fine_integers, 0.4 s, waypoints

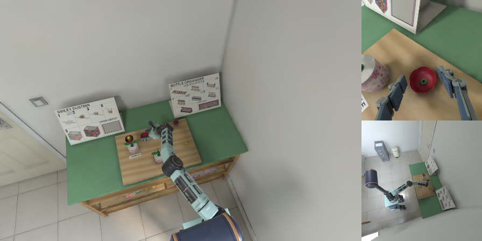R 793 244 57, 40 56 -73, 81 -59 0, 70. Camera -36 221 1522, 51 -16 -85, -30 -95 0
79261,24370,5736,-23542,-12020,-9324,7001

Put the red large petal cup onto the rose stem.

79275,24395,5794,-23543,-12022,-9320,4909
